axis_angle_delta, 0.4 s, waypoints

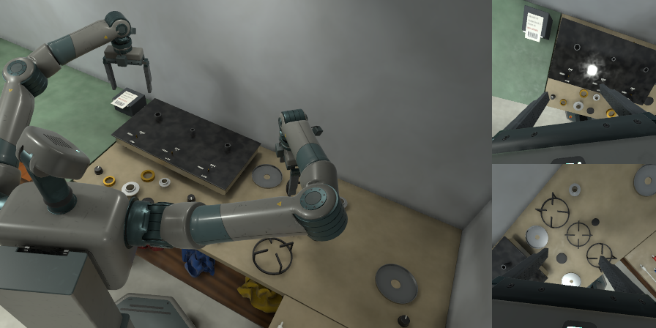R 373 -587 1153, 8 -7 -99, -97 -22 -6, 128. L 699 28 1219, 0 0 -100, 0 -100 0, 128. Base. Camera -449 -463 2116, 66 2 -75, 7 -100 4

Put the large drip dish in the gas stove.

right position: -1.1 -5.1 0.8; rotation: 0.04 -0.11 -0.99 36.5
left position: 0.0 -0.1 0.0; rotation: -0.62 -0.78 -0.07 0.1
base: 0.0 0.0 0.0
